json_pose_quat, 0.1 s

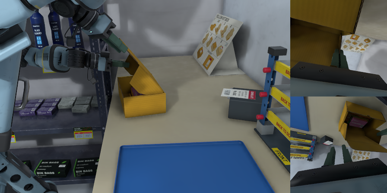R 386 -42 270, 68 -1 -73, -16 97 -16, 22. L 493 202 139, 95 -23 -21, 24 97 0, 2. Base. Camera 106 -812 454, 39 83 -40, 90 -44 -5
{"right": {"position": [0.386, -0.042, 0.270], "rotation": [0.362, -0.103, 0.925, -0.047], "gripper": 0.022}, "left": {"position": [0.493, 0.202, 0.139], "rotation": [0.623, 0.094, 0.773, -0.076], "gripper": 0.002}, "base": [0.000, 0.000, 0.000]}

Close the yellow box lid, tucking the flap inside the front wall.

{"right": {"position": [0.396, -0.038, 0.296], "rotation": [0.339, -0.177, 0.923, -0.042]}, "left": {"position": [0.493, 0.201, 0.139], "rotation": [0.624, 0.093, 0.772, -0.074], "gripper": 0.000}}
